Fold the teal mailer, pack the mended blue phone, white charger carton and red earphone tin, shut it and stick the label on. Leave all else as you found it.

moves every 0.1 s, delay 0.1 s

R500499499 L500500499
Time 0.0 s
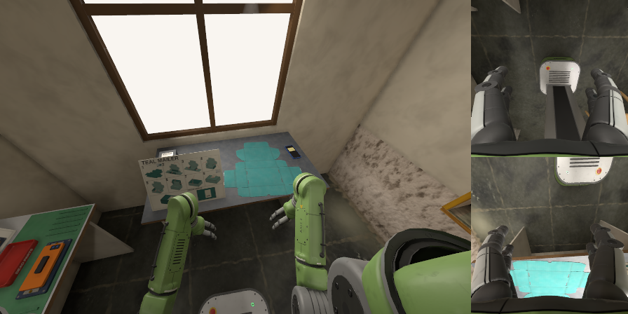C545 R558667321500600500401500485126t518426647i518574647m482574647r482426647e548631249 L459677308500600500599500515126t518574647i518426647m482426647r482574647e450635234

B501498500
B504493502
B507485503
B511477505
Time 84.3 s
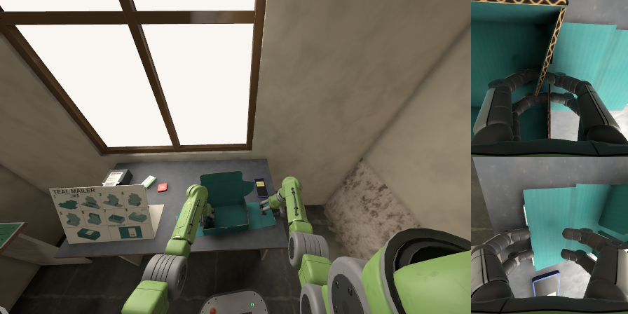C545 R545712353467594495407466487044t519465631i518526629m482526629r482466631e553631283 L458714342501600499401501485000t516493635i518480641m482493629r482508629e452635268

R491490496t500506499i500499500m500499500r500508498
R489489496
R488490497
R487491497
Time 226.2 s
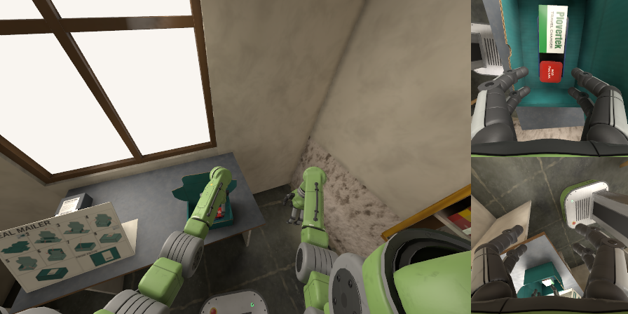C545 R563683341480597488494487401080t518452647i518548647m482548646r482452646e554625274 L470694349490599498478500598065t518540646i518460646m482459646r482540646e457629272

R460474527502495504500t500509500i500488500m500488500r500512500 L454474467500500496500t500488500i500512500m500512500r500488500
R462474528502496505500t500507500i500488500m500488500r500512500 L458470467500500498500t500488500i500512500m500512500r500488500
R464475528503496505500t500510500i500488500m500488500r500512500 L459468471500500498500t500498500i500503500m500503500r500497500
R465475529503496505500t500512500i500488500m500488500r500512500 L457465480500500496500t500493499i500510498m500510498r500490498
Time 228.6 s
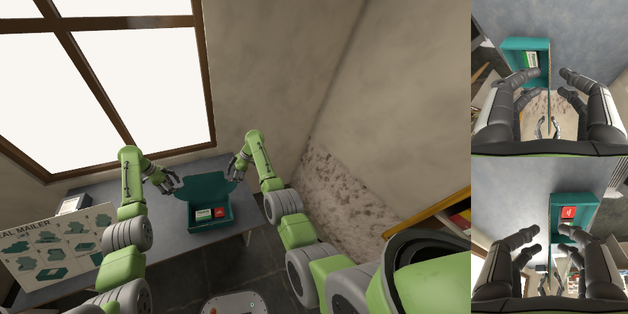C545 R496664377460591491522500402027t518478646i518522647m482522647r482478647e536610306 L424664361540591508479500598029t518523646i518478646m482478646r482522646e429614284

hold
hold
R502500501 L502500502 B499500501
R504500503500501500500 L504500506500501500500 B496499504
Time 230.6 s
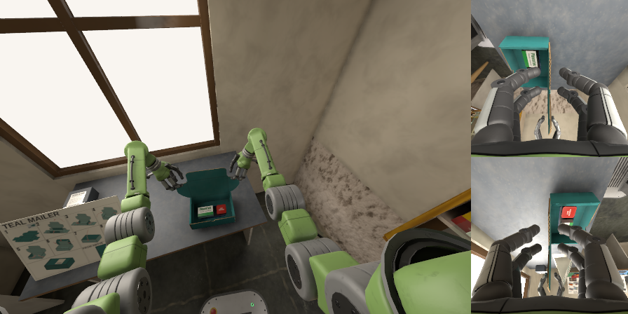C545 R499664381460591493519501402027t518478646i518521647m482522647r482478647e538609308 L427665367540591508481500598029t518522646i518478646m482478646r482522646e429612289

R503532496t500504500 L502532497t500496500i500504500m500504500
R502527498t500505498i500491497m500492497r500508497 L501527498
R501517498t500501500i500499500m500499500r500501500 L500516498t500492497i500512496m500512496r500488496
Rm500501500 L500505498t500499500i500501500m500501500r500499500
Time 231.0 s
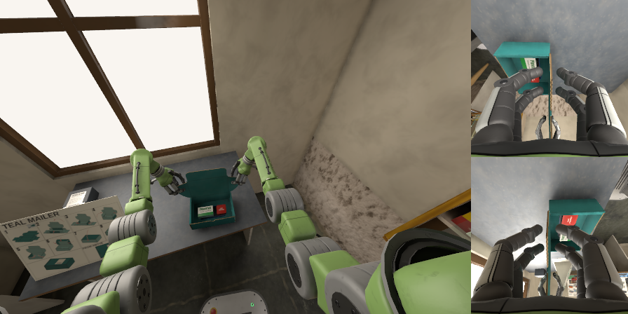C545 R500678380460591492519500402014t518484645i518514646m482514645r482486645e538613308 L427678366540591507482500598016t518516646i518484646m482485646r482516646e429616289

Ri500503501 Lt500494498i500508497m500508497r500492497
Lt500503502i500495502m500495502r500504502
Li500496502
hold
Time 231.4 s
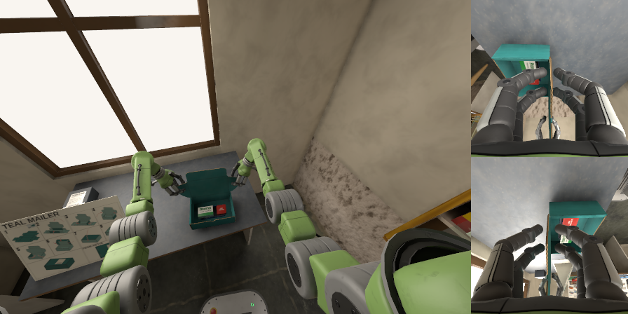C545 R500678380460591493519500402018t518483646i518517647m482517646r482483647e538614308 L427678366540591508482500598012t518514646i518486645m482487645r482514645e429617289

L501498499
R501498498 L501498498
hold
hold
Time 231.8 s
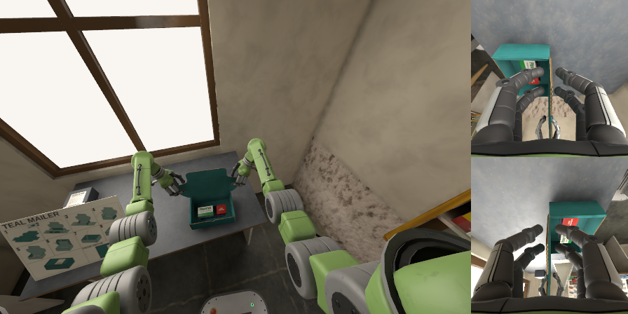C545 R500677380460591493519500402018t518483646i518517647m482517646r482483647e538614308 L427678366540591507482500598018t518517647i518483647m482484646r482517646e429617289

hold
hold
Rt500504500i500495500m500496500r500505500 L501499499t500495500i500505500m500504500r500496500
hold
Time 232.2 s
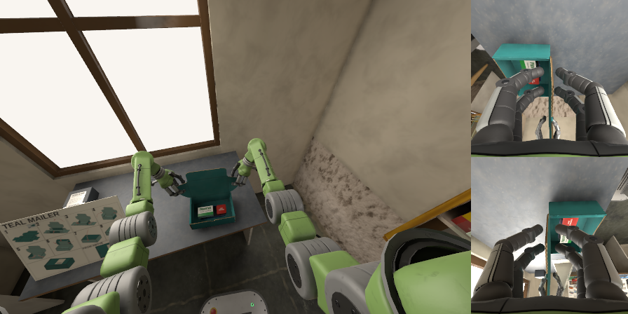C545 R500677380460591493519500402017t518483646i518516647m482516646r482484647e538614308 L427678366540591508482500598016t518516647i518484647m482484646r482516646e429617289

Rt500504500i500495500m500496500r500505500 Lt500495500i500505500m500504500r500496500
Rt500504500i500495500m500495500r500505500 Lt500495500i500505500m500504500r500496500
Rt500504500i500495500r500505500 Lt500495500i500505500m500504500r500496500
Rt500504500i500495500m500495500r500505500 Lt500495500i500505500m500505500r500496500
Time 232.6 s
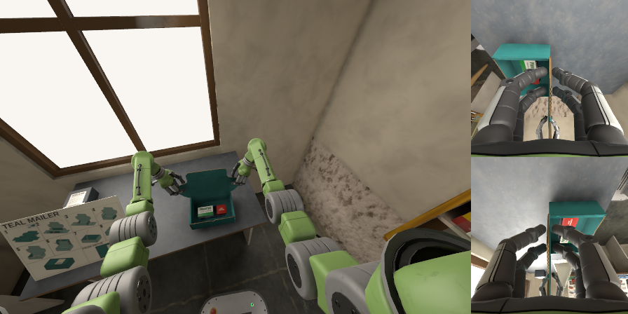C545 R500677380460591493519500402003t518490646i518509647m482510646r482491647e538614308 L427678366540591508482500598002t518508647i518491647m482490646r482510646e429617289

Rt500504500i500495500m500495500r500506500 Lt500495500i500506500m500505500r500496500
Rt500504500i500499499m500495500r500501499 Lt500500499i500501499m500505500r500496500
Rt500501500i500498499m500499500r500503499 Lt500500499m500500499r500495500
Rt500508496i500485493m500487494r500516493 Lt500492497i500510496m500508497r500493497
Rt500517491i500472485m500475485r500528484 Lt500482492i500523488m500520489r500481489
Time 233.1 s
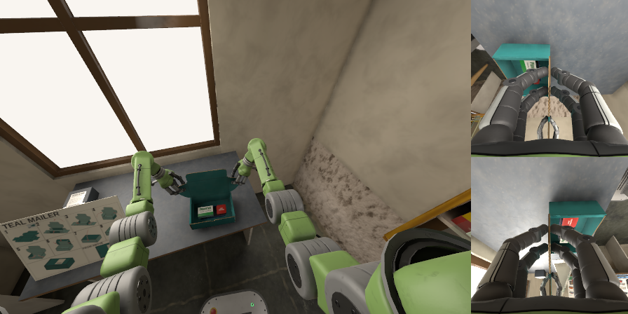C545 R500677380460591493519500402001t518492647i518508647m482508647r482492647e538614308 L427678366540591508482500598001t518508647i518491647m482491647r482508647e429617289

Rt500523486i500465477m500467477r500535476 Lt500476486i500534479m500532480r500470480
R501499495499507500500r500534477 L501499495499493500500t500475485i500536477m500534478r500469479
R501499489497519500500m500468479 L503498490498480499500
R501499485496528500500i500467478 L505498486497471499500
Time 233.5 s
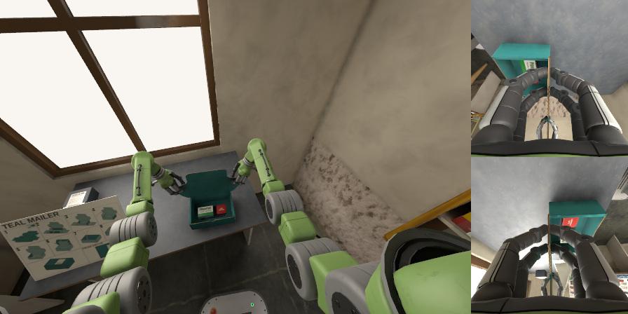C545 R500678379460591495511499401000t518493646i518506646m482506646r482494646e539616303 L428678365539591509474501597000t518505646i518493647m482493646r482506646e431619284

R500499484496531501500 L506498485497469498500
R498499485496532501500 L507498487497469497500r500470480
R496499488496532502500 L508499490497469496500
R495500490496531503500 L509500492497469496500
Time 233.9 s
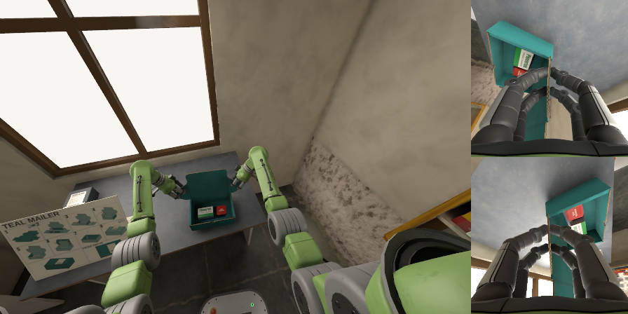C545 R499677374460591510460493409000t518493646i518506646m482507646r482494646e539623291 L430677361534591524430507571000t518505646i518493646m482493646r482506645e436626273

R494500490496531503500 L510500493497469496500
R493500490497531503500 L511500494498469496500
R493500490497531504500i500468479m500467478r500532479 L511499494499468495500
R492500491497531504500 L512499494499469495500
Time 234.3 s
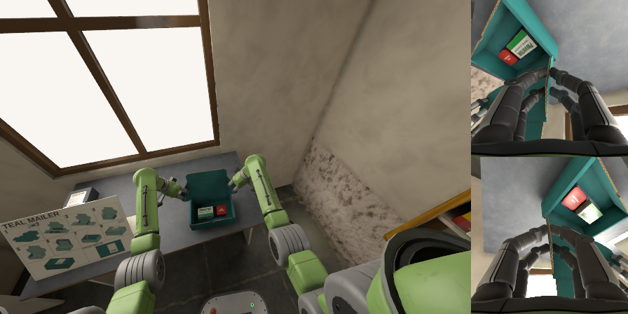C545 R497678370464591522428488432000t518493646i518506646m482507646r482495646e539626281 L434678358526591533408512538000t518505646i518493647m482493646r482505645e441629263

R491499492498532505500 L512499496500469495500
R490499494499532505500 L512499498501469495500t500476486m500534477r500471481
R490500495499531505500 L511500498501469495500
R489500496499531505500 L511499500501468495500
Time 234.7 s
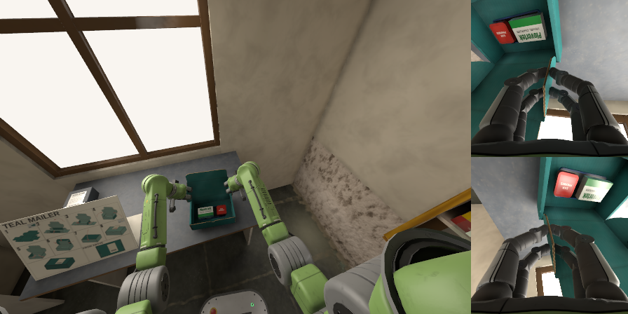C545 R493677368472590534406481472000t518493645i518506646m482508647r482496646e538627274 L438678358514590542402519493000t518505646i518493647m482492646r482505645e446631256

R489499497500532505500m500465477r500530480 L512499501501468495500
R489499498500532505500 L512499502502468495500
R489500500500532505500 L511499503503469496500
R492499500501525504500 L508499503503476497500
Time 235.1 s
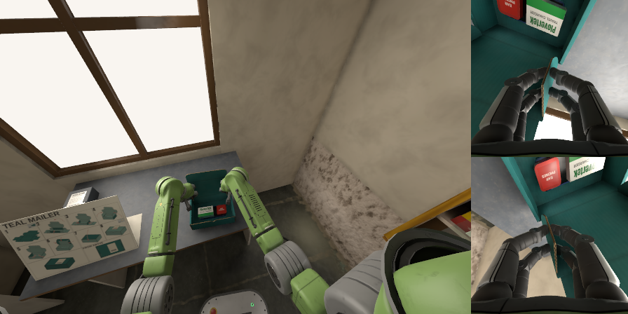C545 R488678368487588545406475522000t518493645i518506646m482509647r482496646e534627272 L443678359496588547420525446000t518505646i518493647m482491647r482504645e449632253

R497499500i500467478m500465476r500529481 L504499501502488498500i500536476r500473482
hold
R501499499500501501500 L500499499500499499500
hold
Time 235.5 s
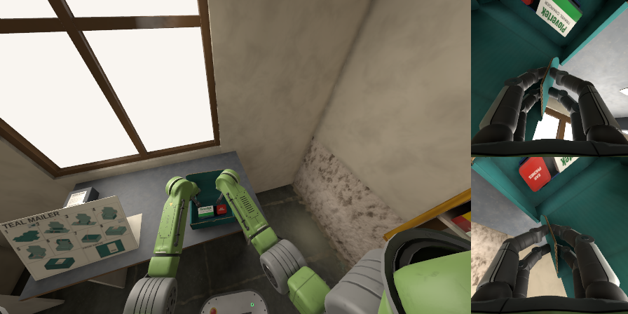C545 R487678368490588547409473531000t518493645i518506646m482509647r482496646e533627272 L444678360492588547426527438000t518505646i518493647m482491647r482504645e450631253

hold
Rm500464476r500528482
R502499499500497500500t500511494i500482490m500480490r500515492 L499499498500503500500t500488494i500520490m500520490r500486493
R505499498500491500500t500501500i500499500m500499500r500501500 L497499497500509501500t500501500i500501500m500501500r500499500
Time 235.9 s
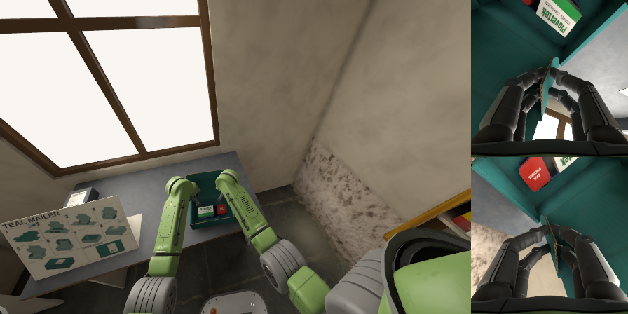C545 R487678368490588547408473530000t518493645i518506646m482509647r482496646e533627272 L444678360493588547425527439000t518505646i518492647m482491647r482504645e450631254

R507499498500486499500t500499500i500501500m500501500r500499500 L495498496500514501500i500499500m500499500r500501500
R507499498500484498500t500499500i500501500m500501500r500499500 L495499496499515501500t500501500i500499500m500499500r500501500
R506499499499485498500t500498499i500501499m500501499r500498499 L495498496499515501500t500501499i500498499m500499499r500502499
R506499499499485499500t500498499i500502499m500501499r500498499 L495499497499516502500t500502499i500498499m500499499r500502499
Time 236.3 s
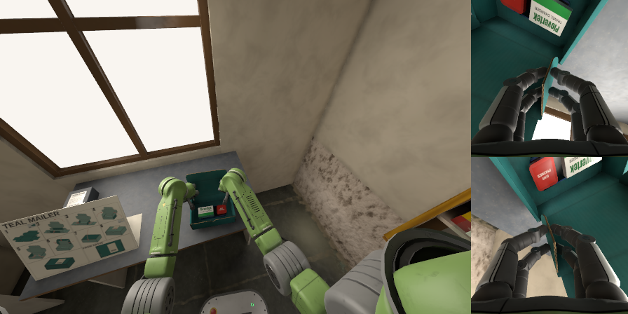C545 R489678368482589543403476510002t518490646i518508647m482512647r482494646e535627272 L442678359502589547414525456002t518509647i518491648m482488648r482506645e448632253

R506499499500484499500t500491500i500510500m500507499r500488500 L495499497499516502500t500508499i500492499m500493499r500509500
R506499499500483498500t500484500i500515500m500512499r500483500 L495499498499516502500t500515499i500487499m500488499r500515501
R507500500500483497500t501477500i500519500m500516500r500480501 L494500498500517502500t500515500i500489500m500491500r500513502
R507500501500483498500t501474499i500519500m500518500r500481501 L494500498500517502500t500512499
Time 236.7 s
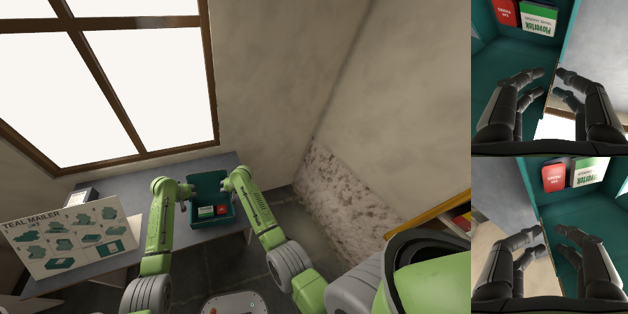C545 R492678368475589537403479486032t518473646i518521646m482522646r482479646e537627273 L439677358510589544405521479027t518523646i518480646m482479646r482518646e446631255

R507499501501483498500t500484500i500516500m500515500r500484501 L494500498499517502500t500502500
R507499501501483498500t500496500m500510500 L494499499500518502500t500497500r500502500
R506500501501482498500t500504501 L493499499500518503500t500495501
R506500502501482497500 L494499500500517503500
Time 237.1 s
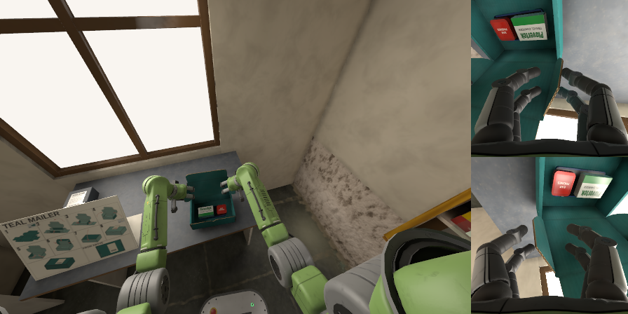C545 R494678369468590530411482457059t519461646i518537646m482537647r482463647e538627276 L436678358519590540402517508030t518523646i518478647m482478647r482522646e444631258

R507494502501482498500 L494495499500517502500
R508488501501482498500 L493488498500518502500
R515487493501484498500 L490474496501519503500
R528493478501487498500 L488459491500520504500
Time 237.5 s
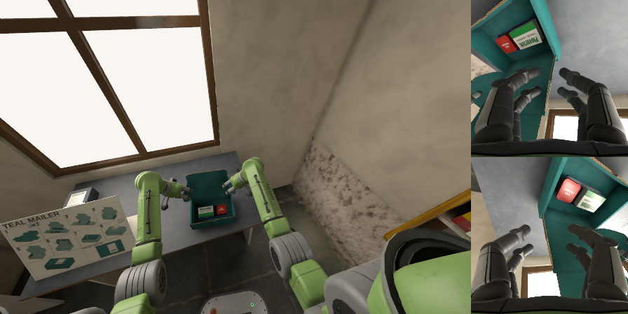C545 R498674368464590524423486438058t519463647i518537646m482537647r482463647e540625278 L434672357525590535406514531029t518522647i518478647m482478647r482522646e441628262

R534494476497495499500 L488454492500522506500
R531488490491506500500 L492461499500525510500
R525483508486515500500 L496471507499526514500
R518482521483520500500 L498477513499526515500
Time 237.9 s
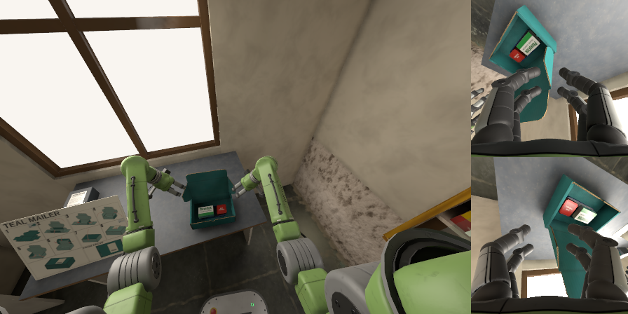C545 R512669366466593514418478448058t519463647i518537646m482537647r482463647e543622279 L429655358521594525425499566029t518522647i518478647m482478647r482522646e438620271

R513482525482521501500 L499481514499526516500
R510482524482521502500 L500481513499526516500
R504486519482519505500 L502480511499526516500
R496492513483517510500 L504479510500526516500
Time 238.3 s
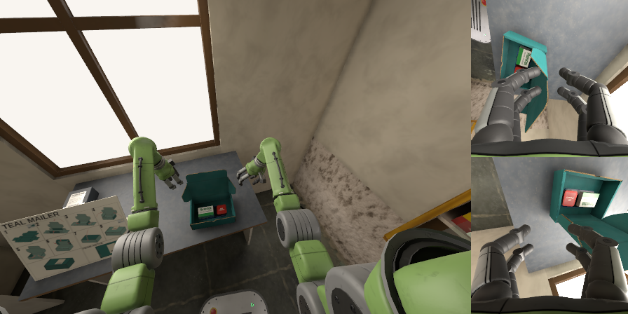C545 R515663373464593501409465477058t519463647i518537646m482537647r482463647e544610295 L429648362509598518453488587029t518522647i518478647m482478647r482522646e440614279

R488498509484515515500 L514482511500523515500
R483502508485513519500 L530487514500518512500
R481505508486512520500 L544493515500512507500
R480507507486512520500 L552498515500505503500
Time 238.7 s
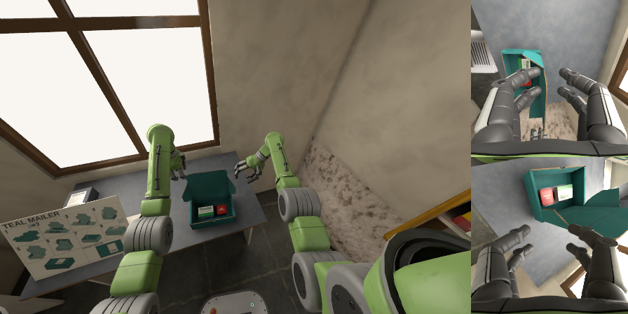C545 R507664377441580489419442507058t519463647i518537646m482537647r482463647e546604308 L440643368497598517481483597029t518522647i518478647m482478647r482522646e447610286

R485505505489510516500 L543501510
R492502502495505508500e503499508 L522500503e509502506
R497499498
L498499497
